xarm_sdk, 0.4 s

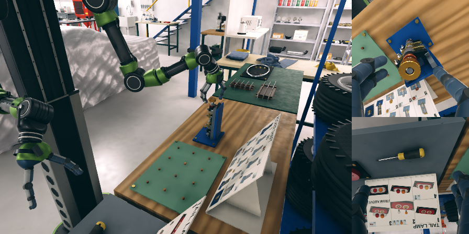R 335 -290 1079, 57 0 -82, 0 100 0, 126, tips 0 -75 146, 12 74 147, -12 74 147. L 531 457 1121, 1 0 -100, 62 78 0, 72, tips 0 45 145, 12 -44 146, -12 -44 146. Base. Camera 875 -511 1581, -44 75 -49, 86 51 1
right.set_servo_cartesian([335.1, -289.5, 1079.1, 179.8, 34.9, -180.0])
right.set_gripper_position(850)
right.move_thumb(0.0, -74.9, 145.6)
right.move_index(11.5, 73.7, 146.7)
right.move_middle(-11.5, 73.7, 146.7)
left.set_servo_cartesian([530.7, 457.3, 1121.4, 179.8, 0.2, 141.7])
left.set_gripper_position(488)
left.move_thumb(0.0, 45.4, 145.1)
left.move_index(11.5, -44.3, 146.3)
left.move_middle(-11.5, -43.9, 146.2)
base.move(0.0, 0.0, 0.0)

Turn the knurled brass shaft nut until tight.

right.set_servo_cartesian([335.2, -289.5, 1079.0, 179.7, 35.0, -180.0])
right.move_thumb(0.0, -74.8, 145.6)
right.move_index(11.5, 73.6, 146.8)
right.move_middle(-11.5, 73.6, 146.8)
left.set_servo_cartesian([520.9, 419.6, 1121.6, 179.8, 0.2, 141.7])
left.move_thumb(0.0, 45.5, 145.1)
left.move_index(11.5, -44.2, 146.4)
left.move_middle(-11.5, -43.0, 146.2)
base.move(0.0, -0.1, 0.0)
